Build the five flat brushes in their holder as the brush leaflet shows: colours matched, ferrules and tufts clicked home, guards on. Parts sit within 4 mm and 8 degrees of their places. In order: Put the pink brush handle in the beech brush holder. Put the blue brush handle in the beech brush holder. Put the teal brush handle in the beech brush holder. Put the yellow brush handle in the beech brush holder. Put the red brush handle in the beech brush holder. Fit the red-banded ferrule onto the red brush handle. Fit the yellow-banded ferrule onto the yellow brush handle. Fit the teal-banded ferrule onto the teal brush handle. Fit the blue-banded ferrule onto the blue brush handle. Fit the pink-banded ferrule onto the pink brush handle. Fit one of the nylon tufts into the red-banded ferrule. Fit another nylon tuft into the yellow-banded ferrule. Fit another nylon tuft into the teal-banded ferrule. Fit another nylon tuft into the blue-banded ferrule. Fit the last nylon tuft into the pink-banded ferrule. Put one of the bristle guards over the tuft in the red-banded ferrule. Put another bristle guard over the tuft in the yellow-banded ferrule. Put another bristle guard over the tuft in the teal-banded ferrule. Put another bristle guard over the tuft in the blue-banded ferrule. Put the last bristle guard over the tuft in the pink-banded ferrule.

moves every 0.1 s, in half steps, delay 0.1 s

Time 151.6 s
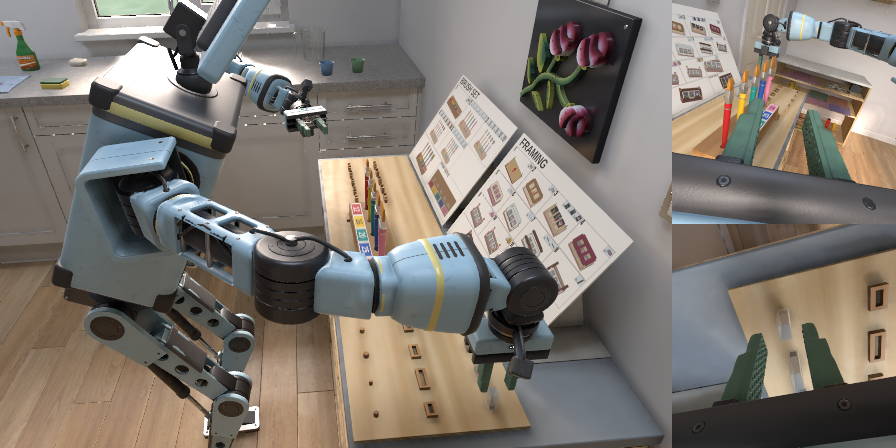C534 R558665375498600500400499492033e483601373 L485624543532496405405499468036e407604638

hold
hold
R500514500
R499526502
R499528502
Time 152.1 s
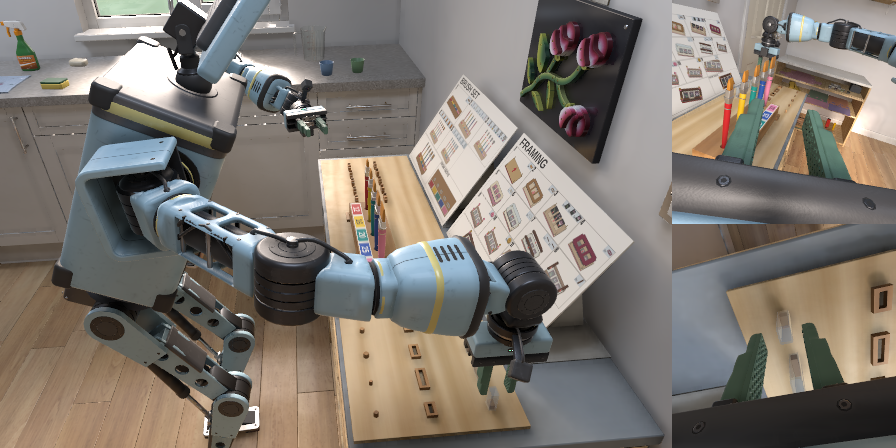C534 R558668376498600500400498492033e483603373 L485624543532496405405499468036e407604638

R500520500
R500514500
R500508500
hold
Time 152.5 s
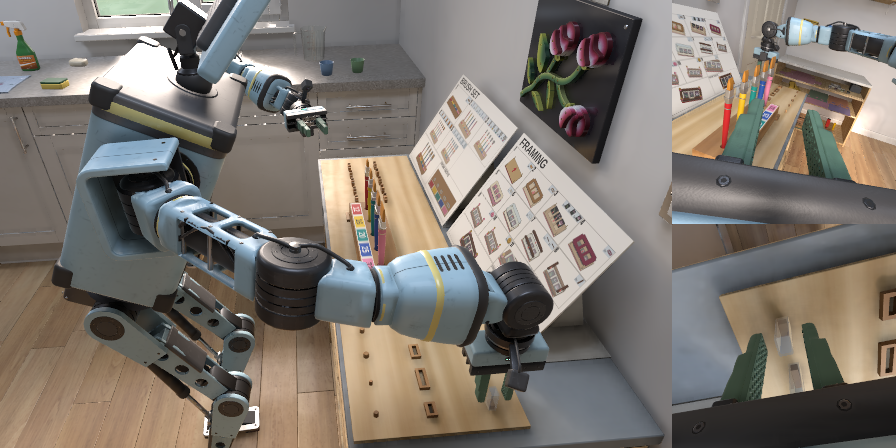C534 R558671376499600500400499492033e483604374 L485624543532496405405499468036e407604638

hold
R500500500500500500467
hold
hold
hold
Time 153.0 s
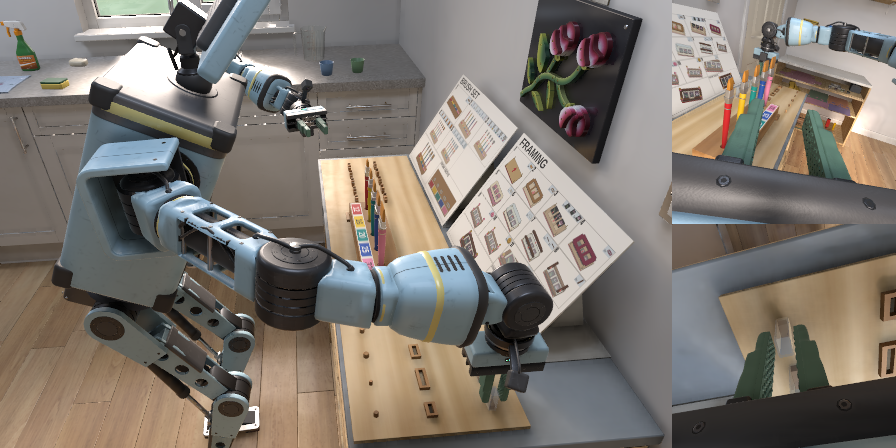C534 R558671376499600500400499492012e483604374 L485624543532496405405499468036e407604638

R500496500
R500476500
R500452500
R497428505
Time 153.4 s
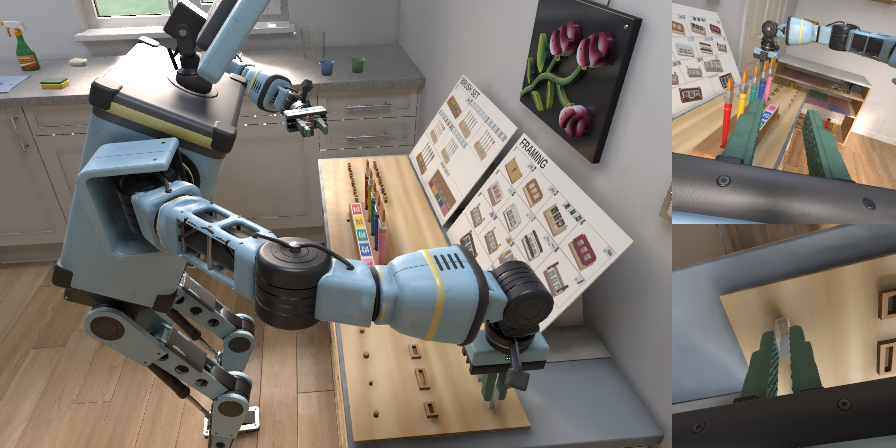C534 R558667376499600500400499492012e482602373 L485624543532496405405499468036e407604638

R497408512e494458498
R495402523e494454501
R489404536e494456501
R486412548e493462503
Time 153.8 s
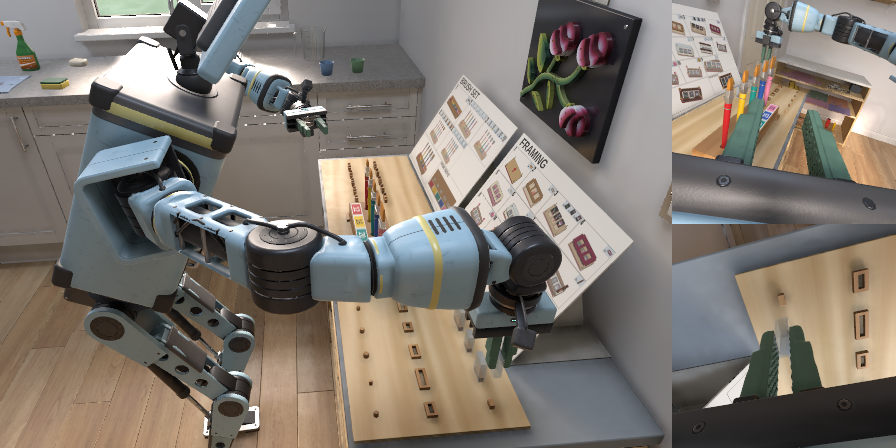C534 R557648379499600500400499492012e481593373 L485624543532496405405499468036e407604638

R481420559e497464505
R478430571
R475442579
R473452585
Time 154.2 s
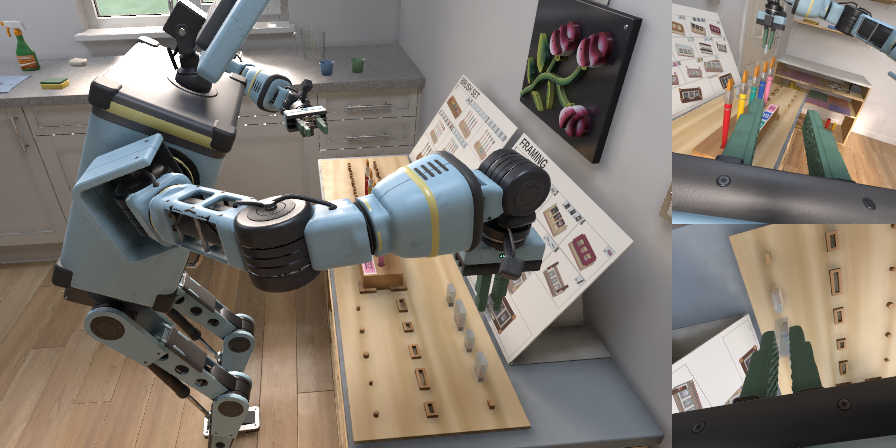C534 R553631394499600500400499492012e480586374 L485624543532496405405499468036e407604638

R472460591
R471470596
R471474596e511476524
R471480596
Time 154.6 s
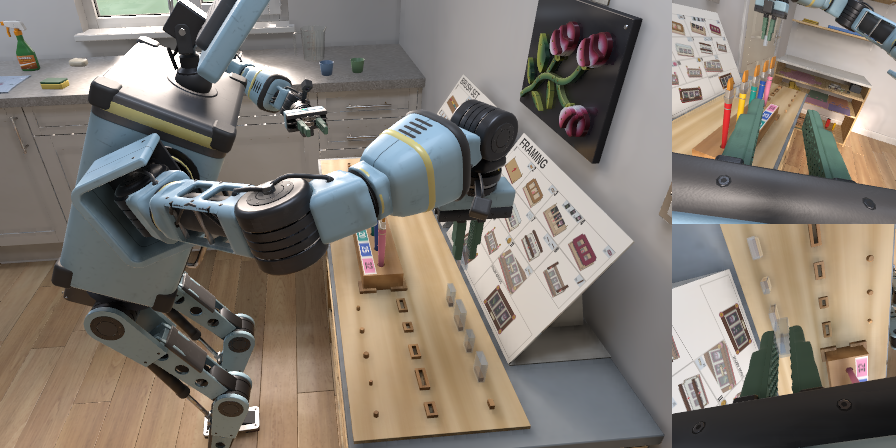C534 R547623414499600500400499492012e482581378 L485624543532496405405499468036e407604638

R470486598
R469490599
R469494599
R470498598
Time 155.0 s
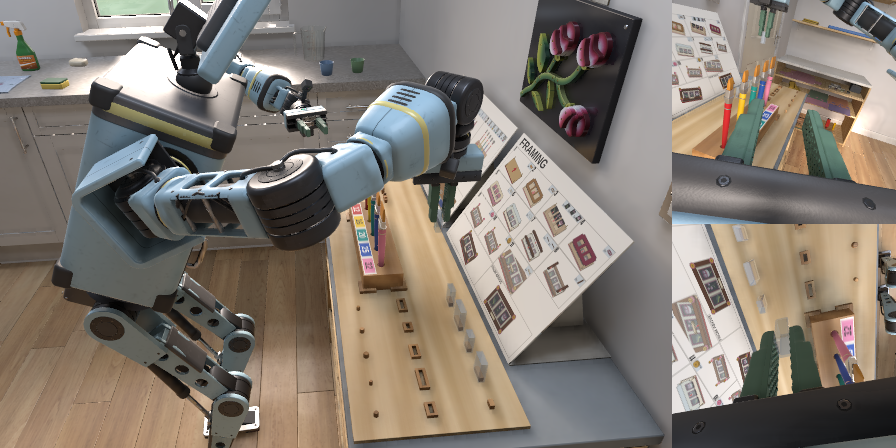C534 R541619436499600500400499492012e487578386 L485624543532496405405499468036e407604638

R470500598e520482546
R469500599
R469500599
R470502598
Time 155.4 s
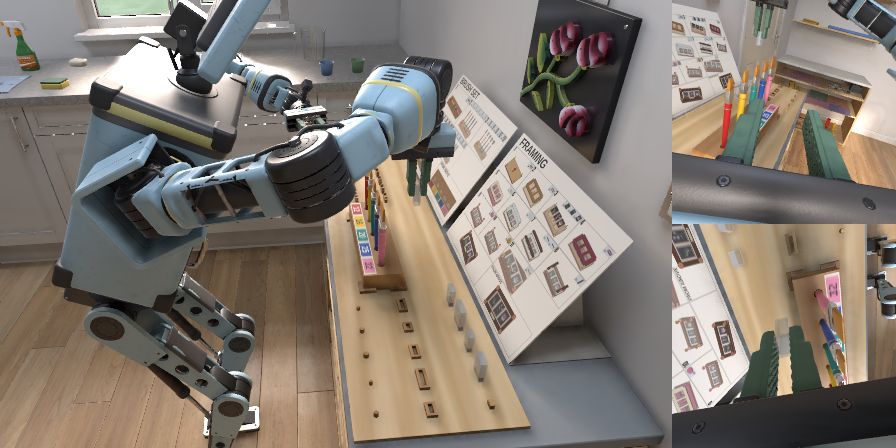C534 R534619458499600501400499492012e492574397 L485624543532496405405499468036e407604638

R470500598
R469500599e517484573
R469500599e513484575
R470500598e511488579
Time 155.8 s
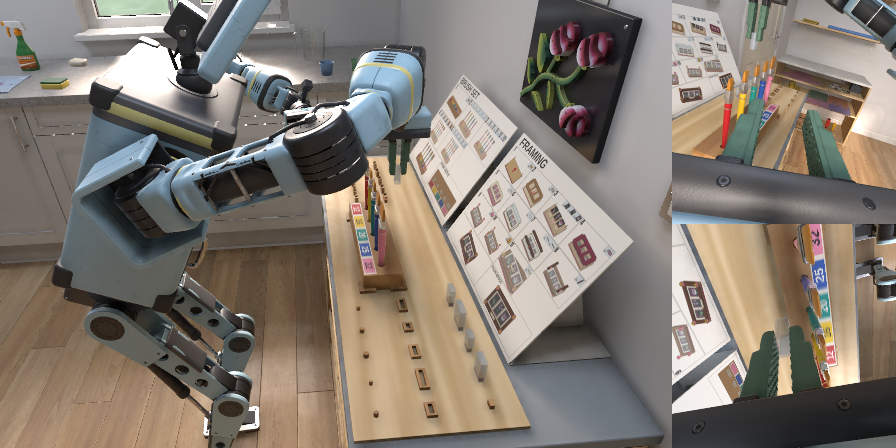C534 R528619480499600500400499492012e496571413 L485624543532496405405499468036e407604638

R470500598
R470500598
R471502596
R475510584
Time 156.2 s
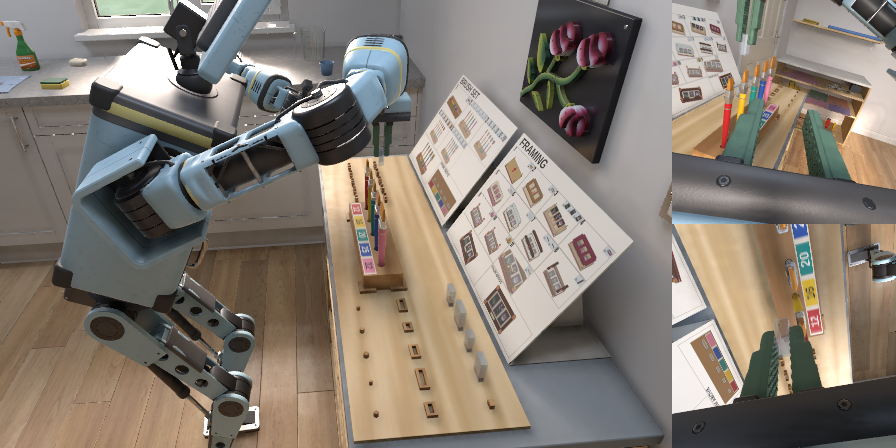C534 R521619502499600501400499492012e497570432 L485624543532496405405499468036e407604638

R478518567
R485520545
R492514528
R497506512
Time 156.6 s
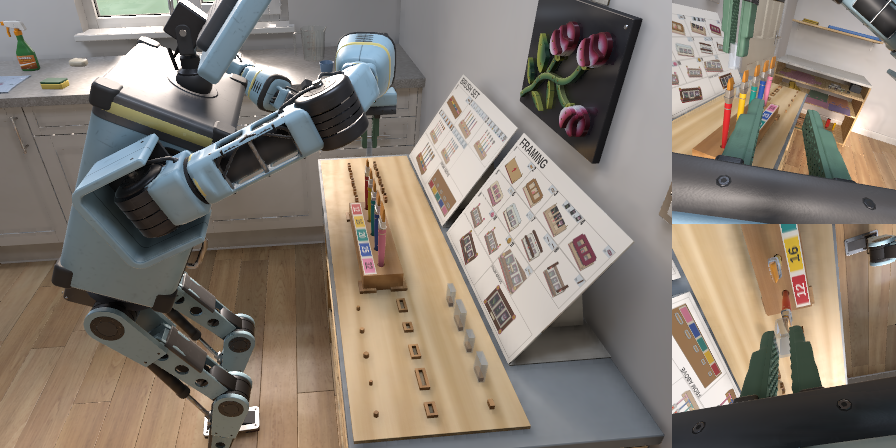C534 R517622515499600501400499492012e496572442 L485624543532496405405499468036e407604638

hold
hold
R502508501497500505500
R502516501493500510500
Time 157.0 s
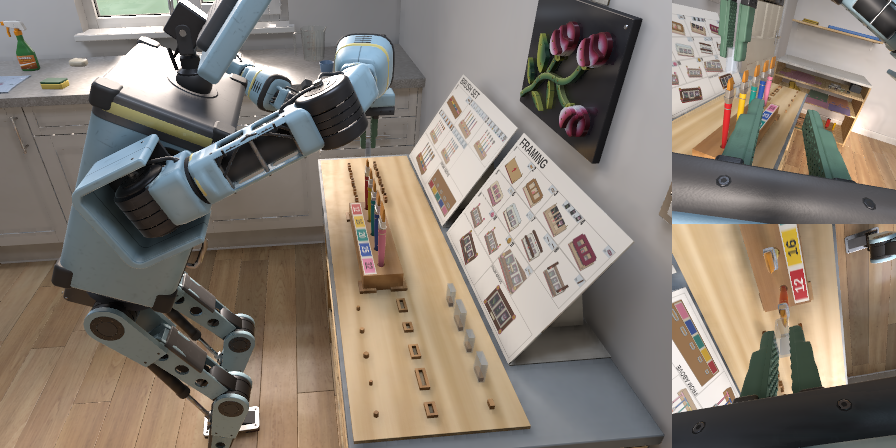C534 R517623516499600501400499492012e497573443 L485624543532496405405499468036e407604638

R503520502492500512500
R503520502492500512500
R503518502493500510500
R502514504493500507500
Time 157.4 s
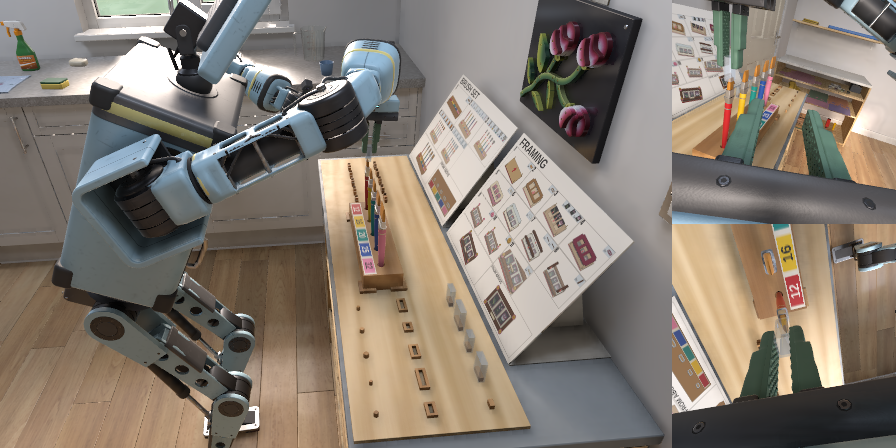C534 R518627517489599495401489492012e497577448 L485624543532496405405499468036e407604638

R501510503494500506500
R502508501497500505500
R503508499498502503500
R500506500498502503500
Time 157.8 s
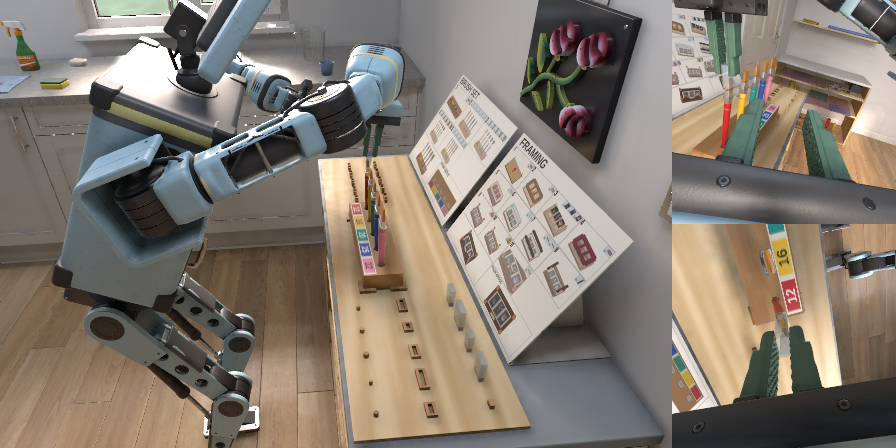C534 R518629517485599492401484493012e497579451 L485624543532496405405499468036e407604638

R501506503490500508500
R501506503487500513500
R500506500496500502500
R499506497509500489500
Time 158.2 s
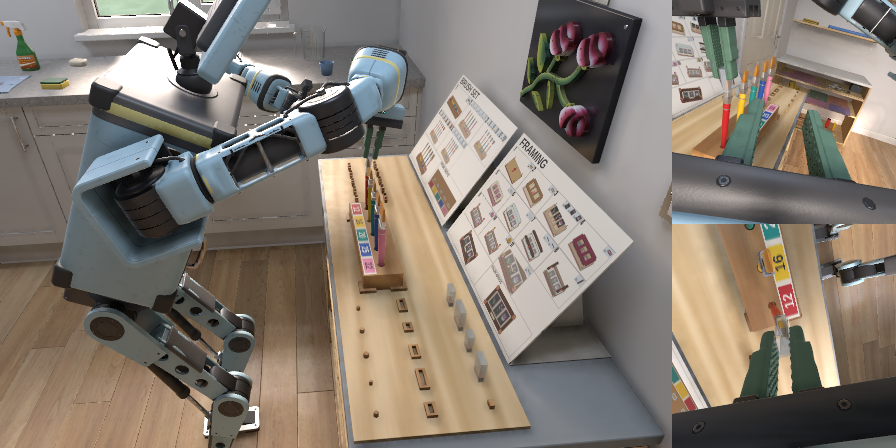C534 R518631518479597486403478495012e496581455 L485624543532496405405499468036e407604638

R497510493516498479500e510480444
R495508492519498474500e508474436
R495508497516500479500e504482446
R497510498510500488500
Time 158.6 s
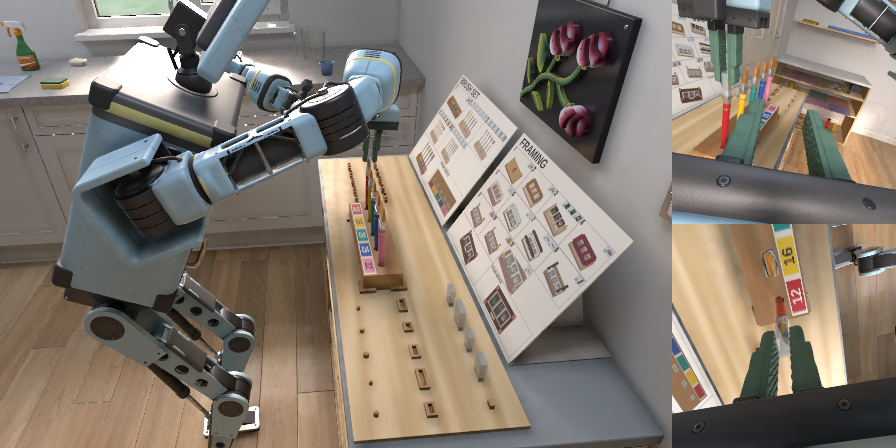C534 R518632516495600497400495492012e498577444 L485624543532496405405499468036e407604638

hold
R500502500501500498500
hold
hold
